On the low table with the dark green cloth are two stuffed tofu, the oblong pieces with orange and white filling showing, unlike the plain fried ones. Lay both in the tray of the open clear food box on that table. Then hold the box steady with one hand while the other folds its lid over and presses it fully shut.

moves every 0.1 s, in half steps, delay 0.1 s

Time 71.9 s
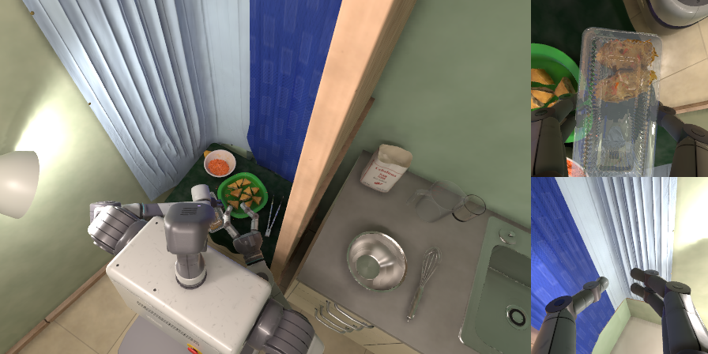C561 R487751353464482592409484461029t500476645i512523647m488523646e560783227 L450878404509599506412511454083t500551645i512451646m488453647e369780359

R519586436506504452500e587414474 L509440512
R523564432516508448500 L511440516
R523536432524510447500 L514444523500496500500
R521508436531510446500 L518450528500494500500
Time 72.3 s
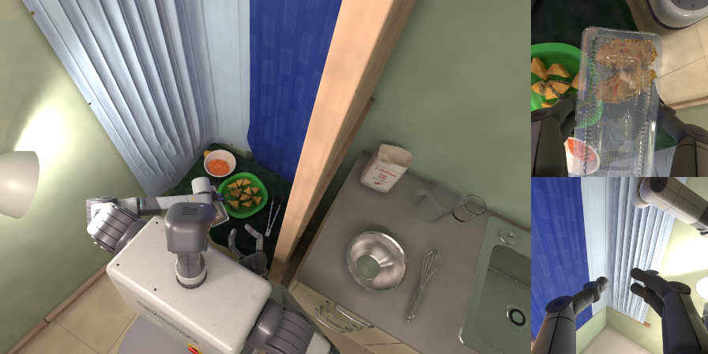C561 R490767342463489592407512464029t500476645i512523647m488523646e577766220 L451868407509599506412511454083t500551645i512451646m488453646e366777362

R517492442534512448500 L520452532500492500500
R517486447534514448500 L524456536498490499500
R517486450533516450500 L527464540498488499500
R521492452532518449500 L528470546500486500500
